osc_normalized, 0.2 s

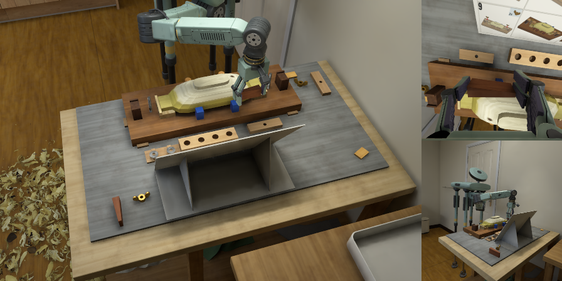R 686 19 168, 0 1 -100, 14 -99 0, 84. Base. Camera 1582 -384 1120, -61 18 -78, 28 96 1

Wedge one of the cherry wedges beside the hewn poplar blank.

[-0.120, -0.112, 0.046, -0.006, 0.000, 0.414, -0.21, 0.000, 0.000, 0.000]
